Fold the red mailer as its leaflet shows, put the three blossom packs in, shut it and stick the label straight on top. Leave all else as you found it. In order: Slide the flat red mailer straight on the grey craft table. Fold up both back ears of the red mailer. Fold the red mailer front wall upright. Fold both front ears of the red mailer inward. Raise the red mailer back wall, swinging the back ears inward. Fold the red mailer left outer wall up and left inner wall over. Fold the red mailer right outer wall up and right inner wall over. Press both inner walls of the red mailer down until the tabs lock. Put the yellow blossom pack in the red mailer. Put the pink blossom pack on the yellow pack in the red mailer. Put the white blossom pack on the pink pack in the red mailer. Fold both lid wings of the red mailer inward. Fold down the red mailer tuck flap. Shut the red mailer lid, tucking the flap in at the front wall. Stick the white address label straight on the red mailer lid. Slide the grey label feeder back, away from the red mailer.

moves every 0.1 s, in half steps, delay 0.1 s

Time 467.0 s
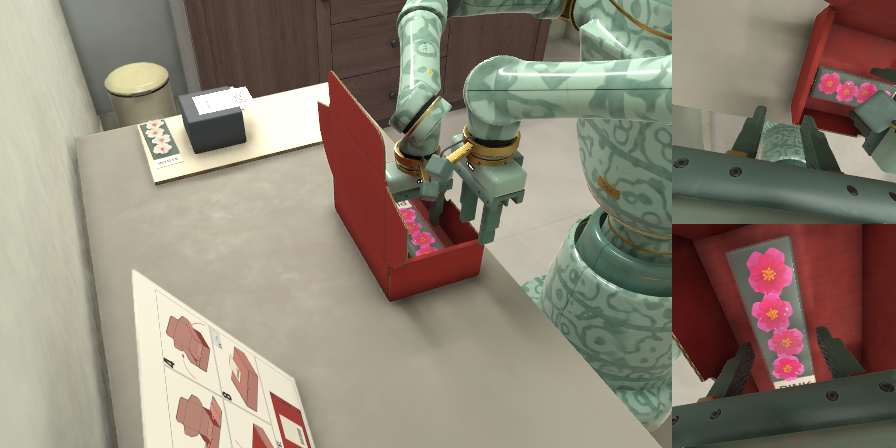C541 R528673440500600500406500466071e541599510 L546645408500600501465499594040e609574376

R502422500
R502400502
R501408508
R497440520500502500500
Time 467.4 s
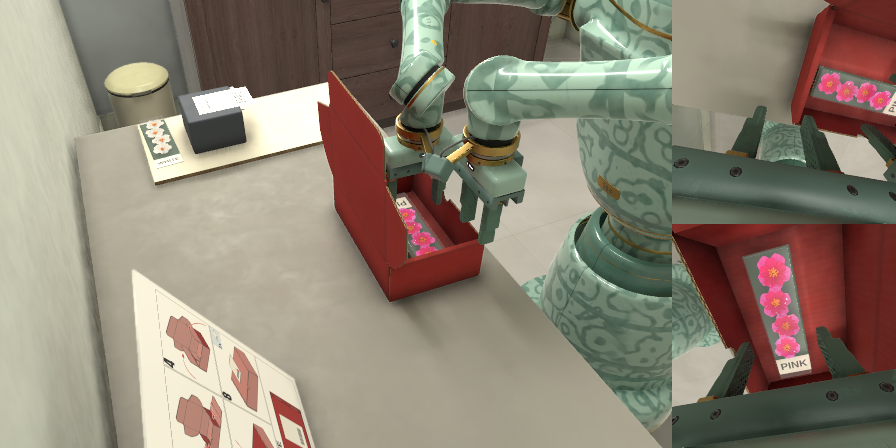C541 R528658440500600500406500466071e543590511 L546645408500600501465499594040e609574376

R487472549500506500500
R474488585500510500500
R466494612500514500500
R464496620500514500500
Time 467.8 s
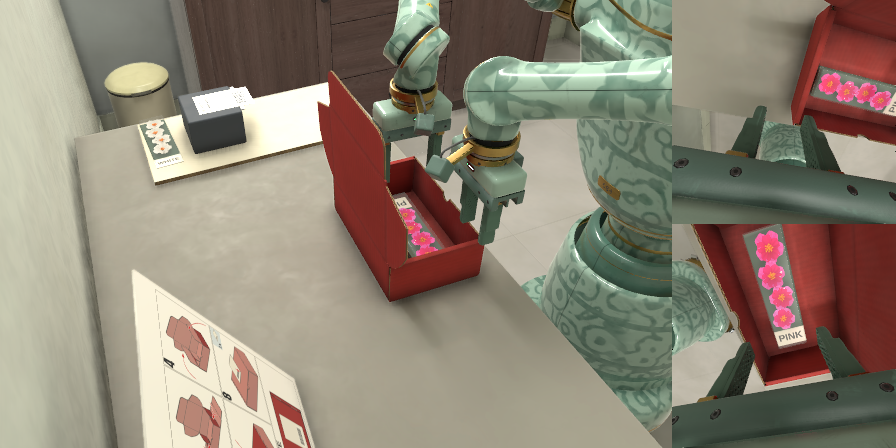C541 R525650450499600500405499470071e541584521 L546645408500600501465499594040e609574376

R464496620502514498500
R465496618502514498500
R465496618500514500500e510492598
R465496618500514500500
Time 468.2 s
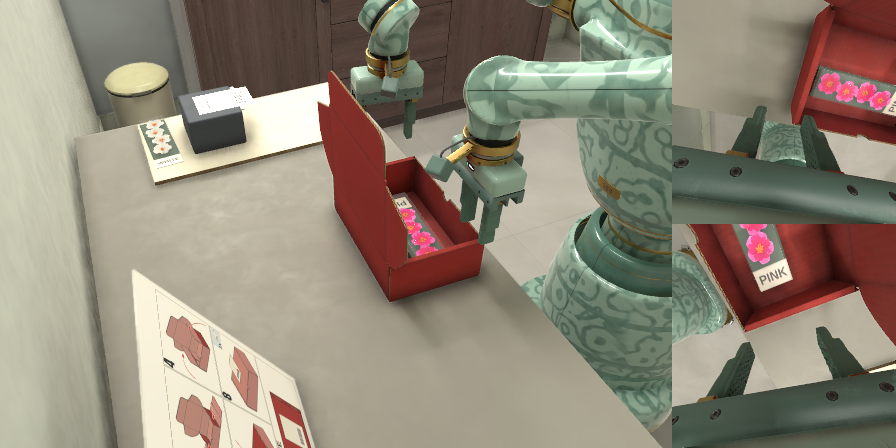C541 R517649476500600500402500480071e540583545 L546645408500600501465499594040e609574376

R465496618502514500497
R465498618502514498496
R463498618502514498500
R463496618502514500500
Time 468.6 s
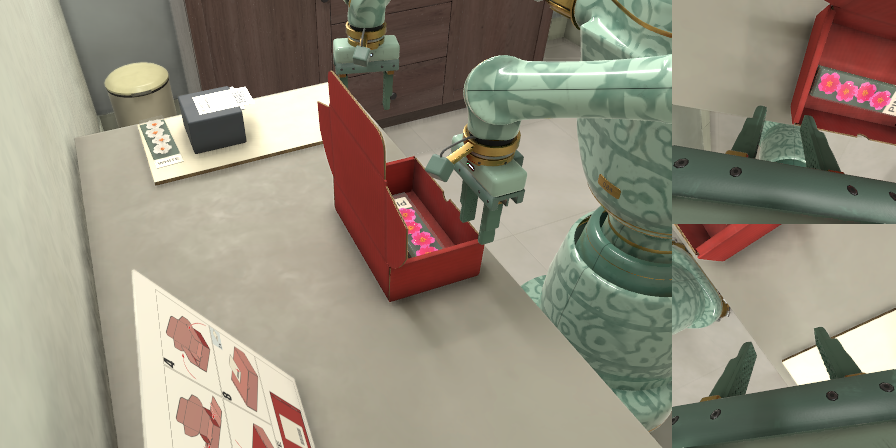C541 R509648501500600500400500490067e544583565 L546645408500600501465499594040e609574376

R465496618500514500500
R463496618500514500500
R463496618502514500500
R463496618502516500500
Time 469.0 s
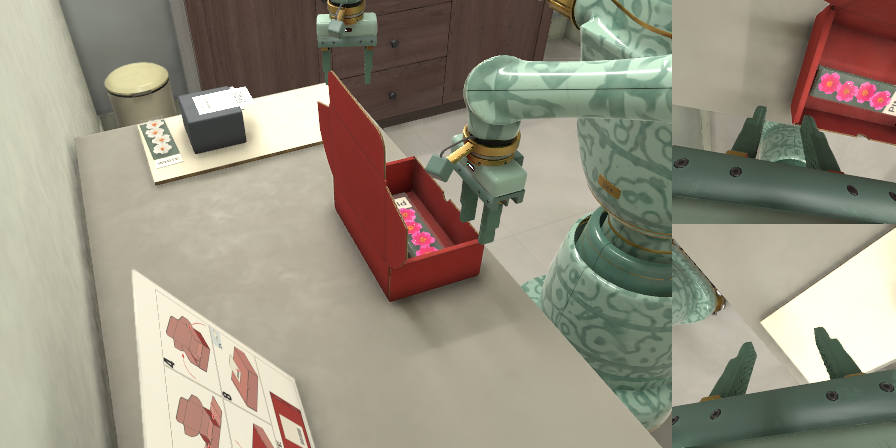C541 R501647526500600499400500501067e551586580 L546645408500600501465499594040e609574376

R463496618502516500500
R462496620502514500500e519524533
R463496618502514500500e516524527
R463498618502514500500e512520518
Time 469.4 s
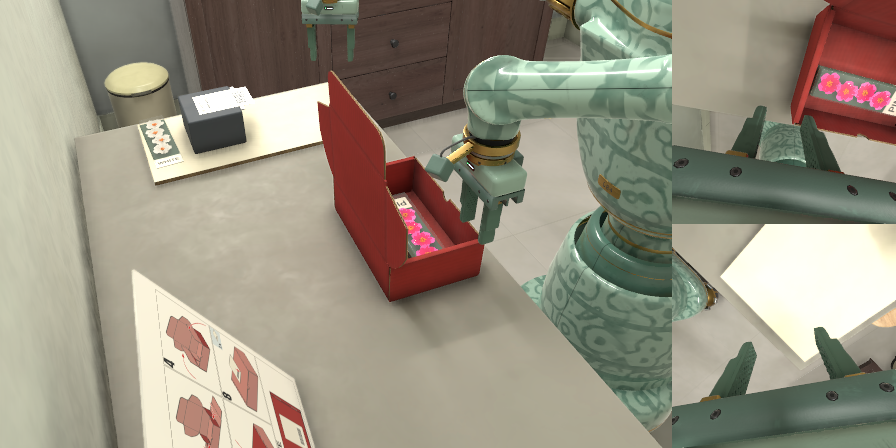C541 R492647555500600499401501513067e557592590 L546645408500600501465499594040e609574376

R463496616502514500500
R463496616502514500500
R467496600502512502500
R477496577502510502500
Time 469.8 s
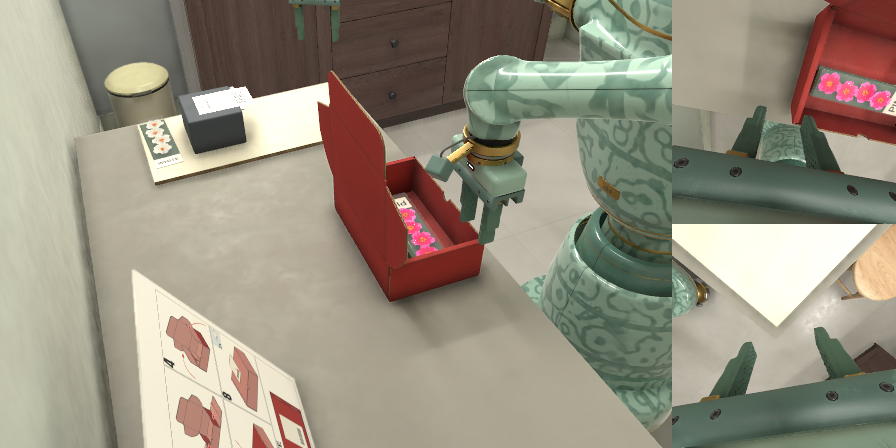C541 R486646576501600499402501522067e557593591 L546645408500600501465499594040e609574376

R485496548
R493496521
R497498504
hold
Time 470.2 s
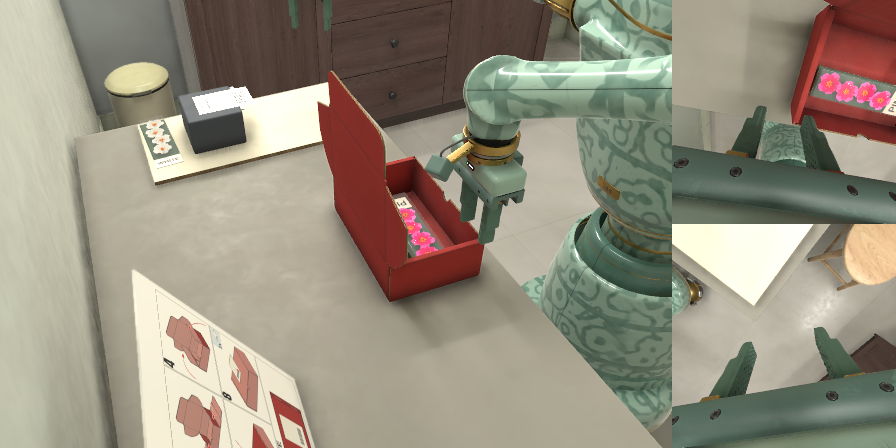C541 R482646588500600500403500526067e555593589 L546645408500600501465499594040e609574376

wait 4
R500500500
hold
hold
hold
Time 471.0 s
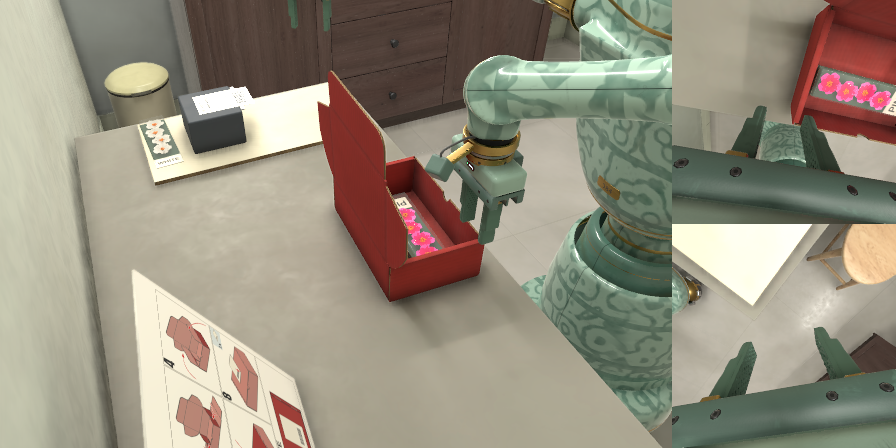C541 R482646588500600500403500526067e555593588 L546645408500600501465499594040e609574376

B500498502
B500493508
R500498500 B500485516
B500476525
B500469533
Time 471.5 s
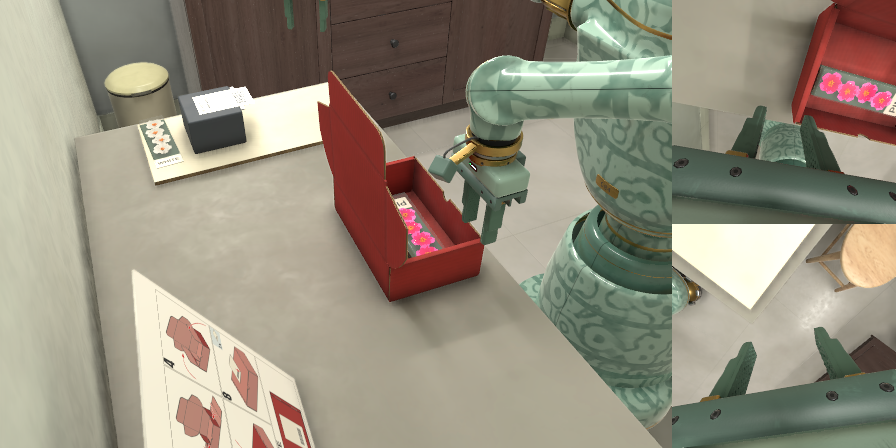C541 R479646586500600500403500524067e551593589 L547645408500600501463499593040e610574377

B501462541
B501456547
B502450553
B502446558
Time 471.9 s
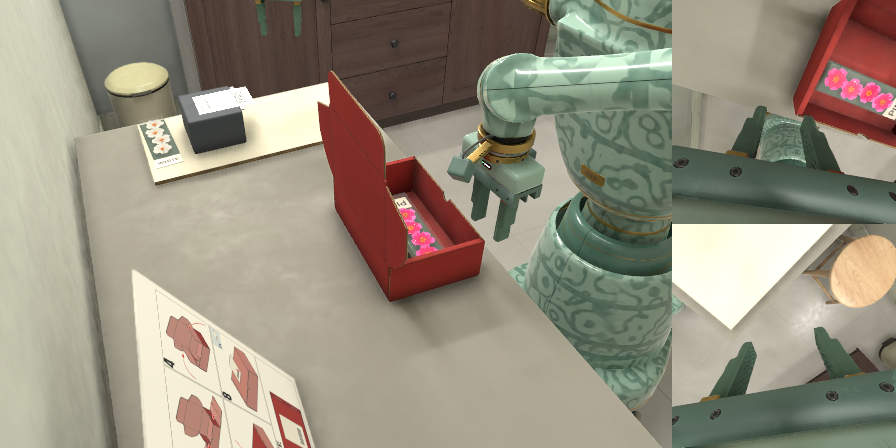C541 R463646578500600500401500512067e535593589 L552645410500600501452499588040e618574386

B502443562
B502441564
B503439565
B503439565
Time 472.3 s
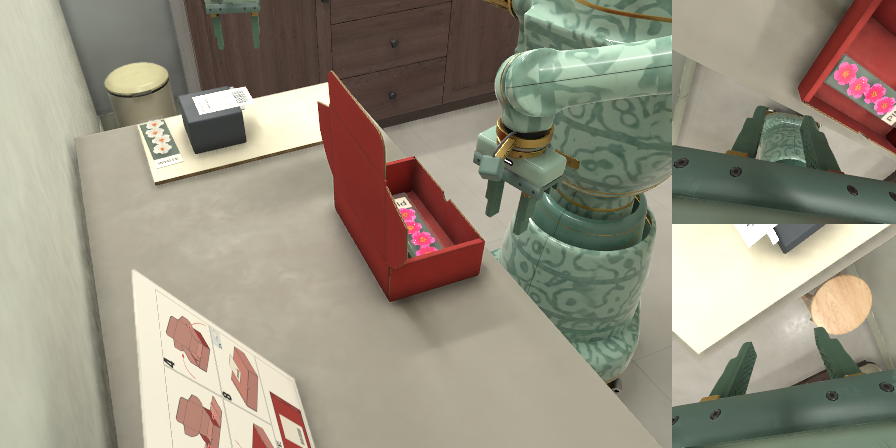C541 R440646562500600500400500494067e509593586 L559645413500600501437499578040e628574402

B503441564
B502443562
B502446558
B502450553
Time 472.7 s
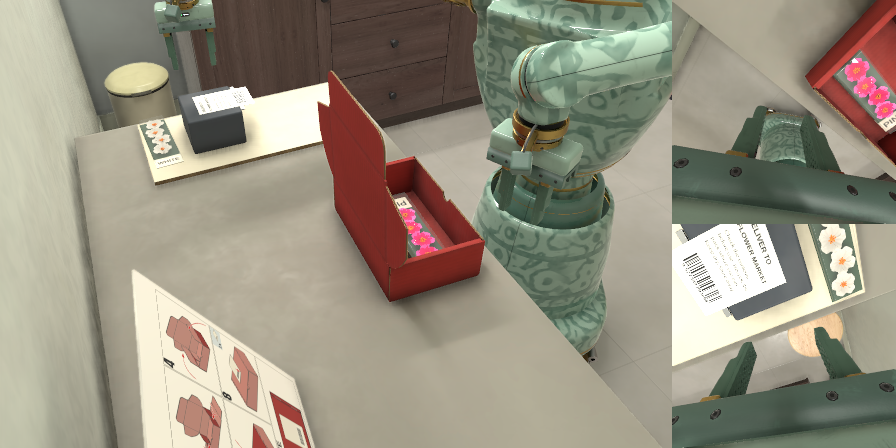C541 R420646541500600500403500475067e483593578 L564645417500600501423499564040e635574419

B501456547
B501462541
B501469534
B500476526
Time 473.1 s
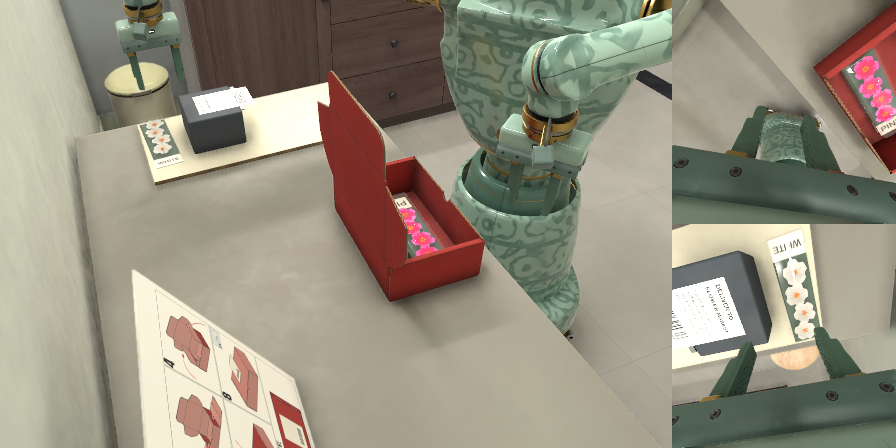C541 R406646521500600500408500460067e462593566 L569645421500600501414499552040e638574436

B500484517
B500493508
hold
hold
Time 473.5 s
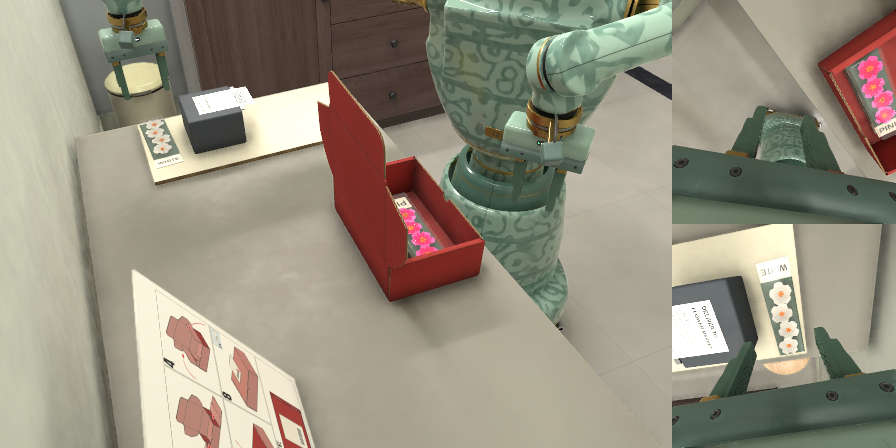C541 R403646516500600500410500456067e458593564 L570645423500600501412499548040e638574439

hold
hold
R499532504
R499566506500502500500
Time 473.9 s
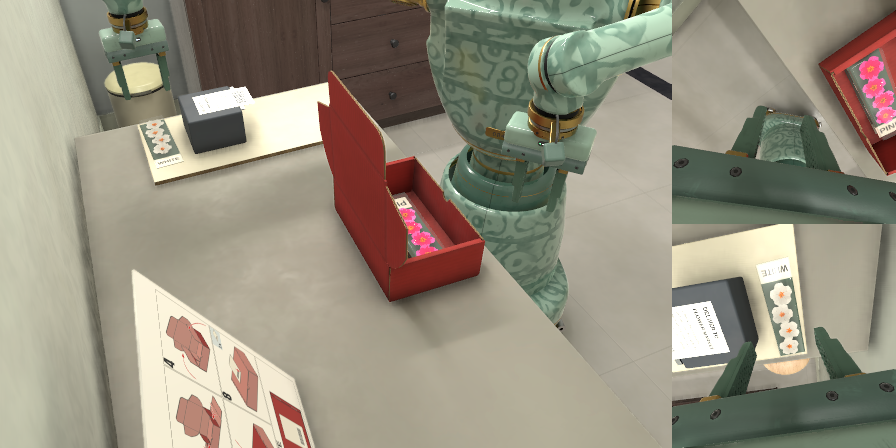C541 R404646515500600500410500456067e458593564 L570645423500600501412499548040e639574439

R497592510
R495598509498502500500
R499580506
R502558502
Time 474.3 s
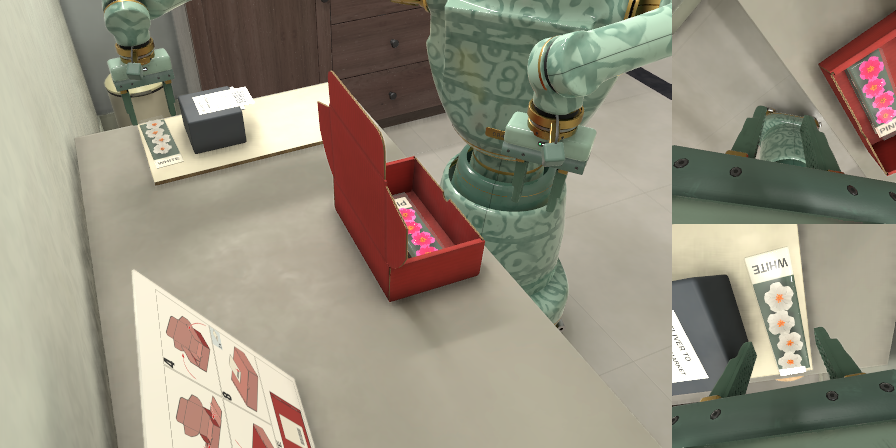C541 R403664517500600500410500457067e457601565 L570645423500600501412499548040e639574439

R502538500
R500528500500500500490
R500516500
R500508500
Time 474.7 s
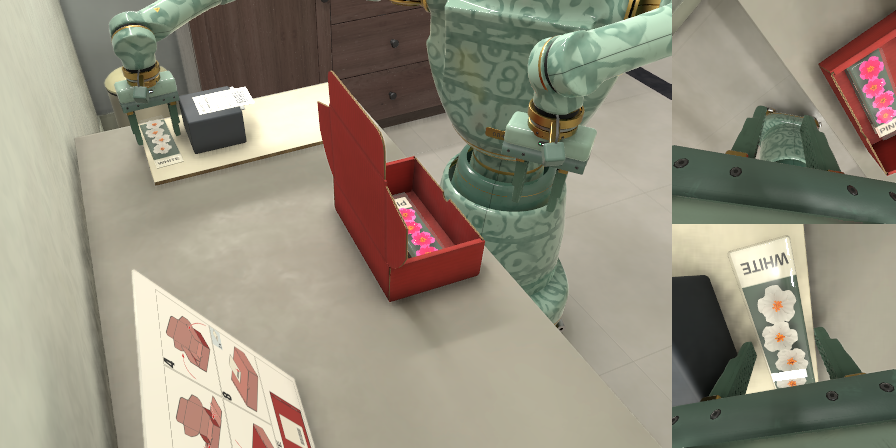C541 R403674517500600500410500457057e457605564 L570645423500600501412499548040e639574439

hold
hold
hold
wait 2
R502498500500500500497
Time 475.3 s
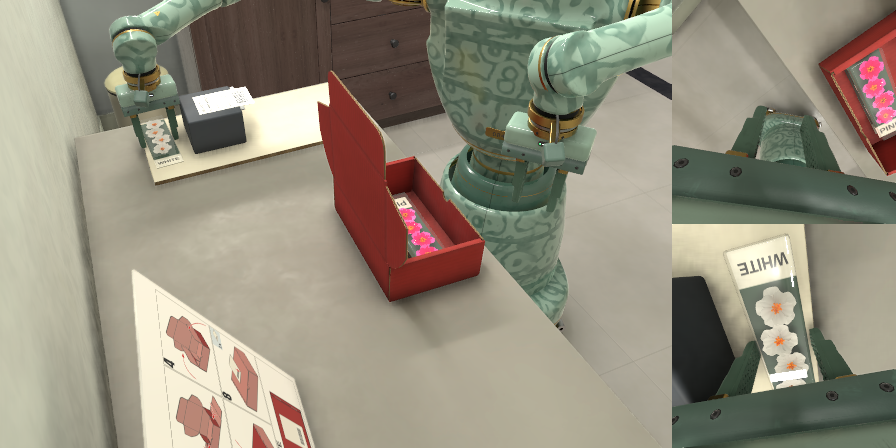C541 R403675517500600500410500457057e457606564 L570645423500600501412499548040e639574439

R502498500500500500496
hold
hold
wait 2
R500476502
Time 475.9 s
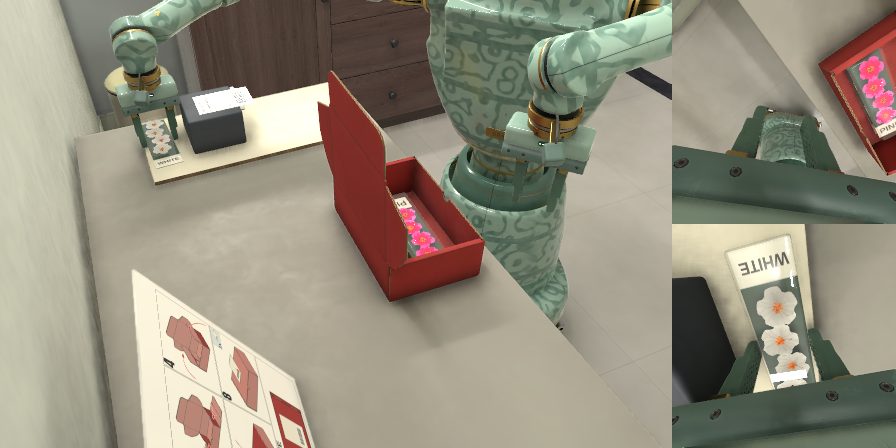C541 R403675517500600500410500457054e457606564 L570645423500600501412499548040e639574439

R500438502
R504402503
R506384501
R530396504
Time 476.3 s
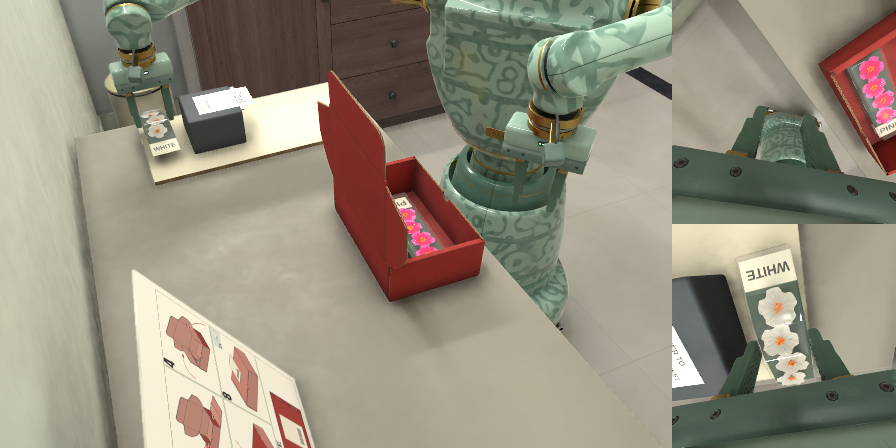C541 R403660517500600499410500457054e457601566 L570645423500600501412499548040e639574439

R570428506
R602462511
R618484511502502500500
R624498510
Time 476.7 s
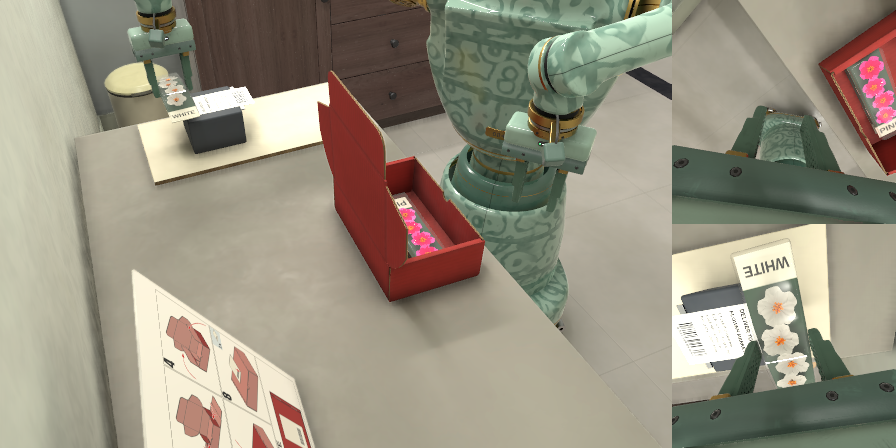C541 R419647518499600499409499458054e458597577 L570645423500600501412499548040e638574439

R626502510500504498500
R626500510
R626500510
R628500510500502498500
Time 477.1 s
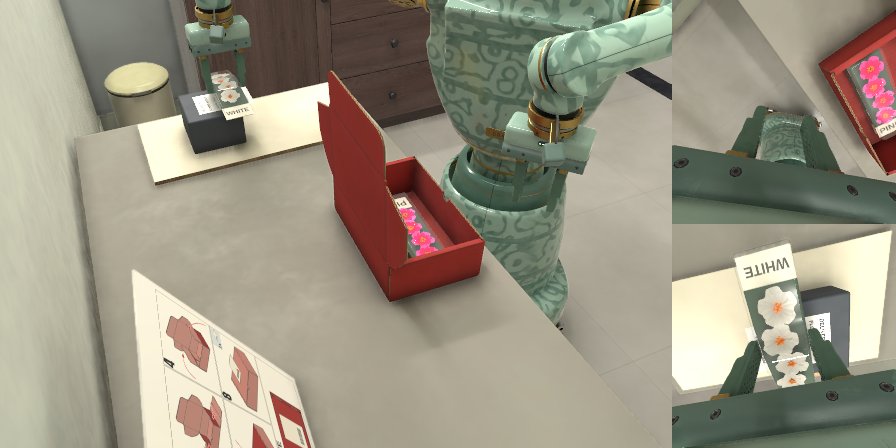C541 R445647520499600499409499460054e461604589 L570645423500600501412499548040e639574439

R628502512
R628502512503502496500
R626500508503502496500
R621500491500502498500
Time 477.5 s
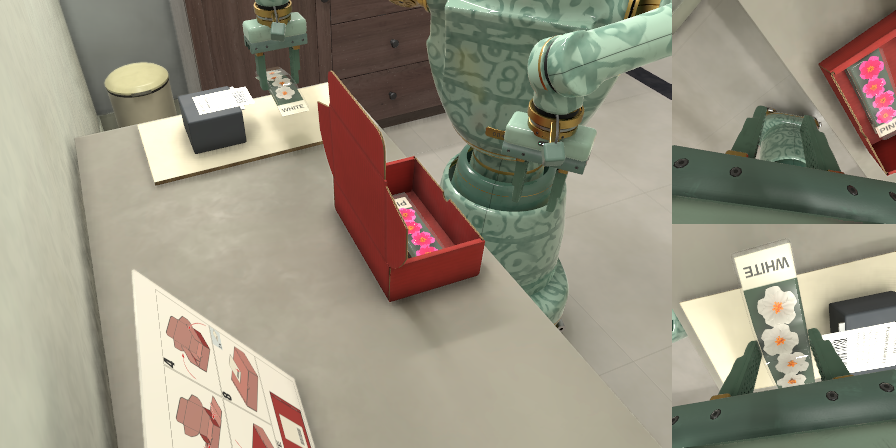C541 R472647522499600500408499461054e462606593 L570645423500600501412499548040e639574439

R611500461500502498500e486444431
R597500433501504496500
R585500413
R580500405
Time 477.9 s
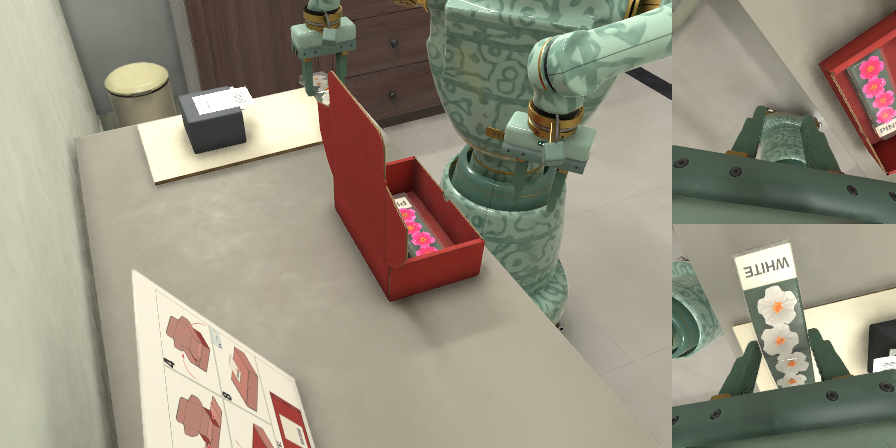C541 R493646512499600500407499463054e459595579 L570645423500600501412499548040e638574439

R579500400498502498500
R575500398
R571502397498502498500e536476374
R564504392498502498500
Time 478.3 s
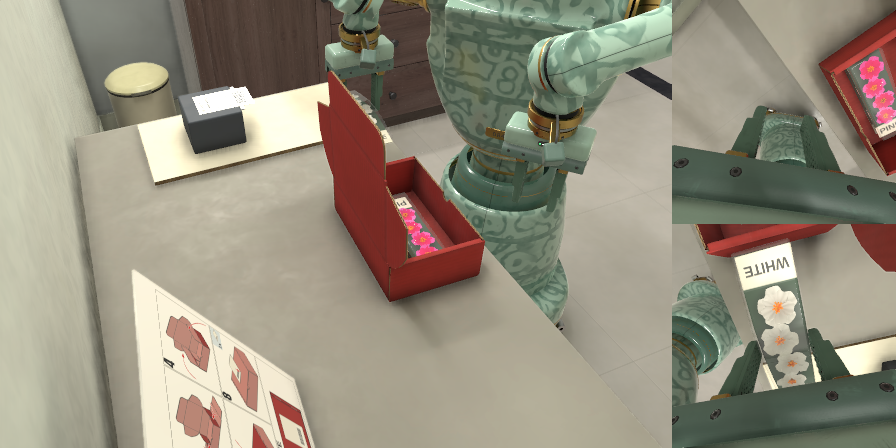C541 R509647490499600500407499464054e462586549 L570645423500600501412499548040e638574439

R553506386498504498500
R545510383
R541512383
R541510383
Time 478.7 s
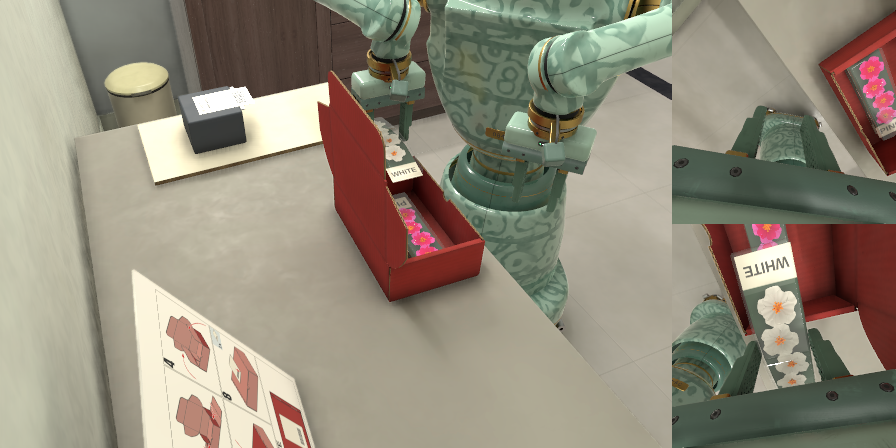C541 R519648466500600500406500466054e472584525 L570645423500600501412499548040e639574439

R539510386
R532510404
R524508429
R516506456
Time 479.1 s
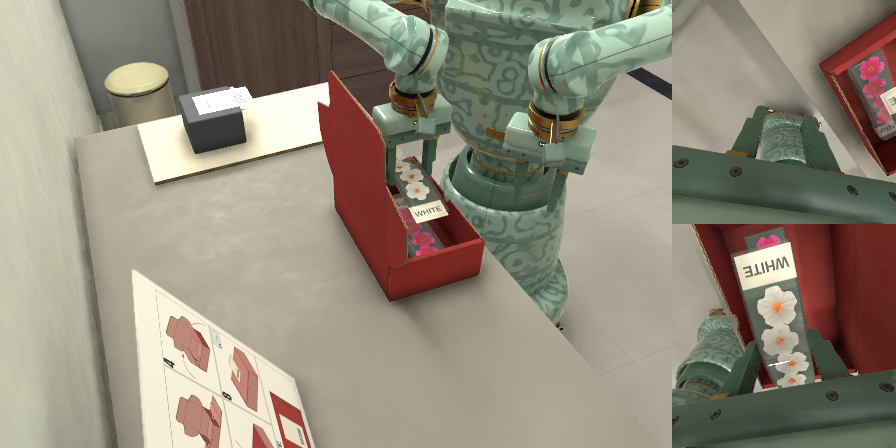C541 R527651443500600500406500466054e490587505 L570645422500600501412499548040e639574439

hold
R503500496
hold
hold
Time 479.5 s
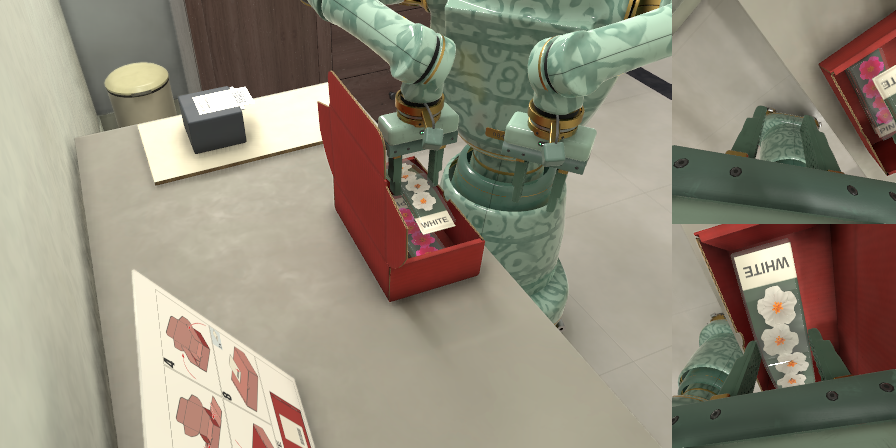C541 R528651440500600500406500466054e491588503 L570645423500600501412499548040e639574439

R502516500
R500532500
R500548500
R500556502
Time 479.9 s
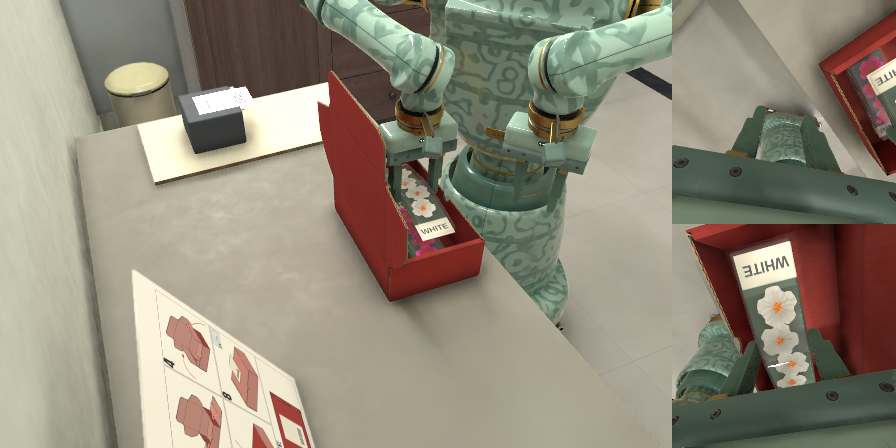C541 R528656440500600499406500466054e491590503 L570645423500600501412499548040e639574439

R502556502
R500546500500500500504
R500534500
R502524502500500500507
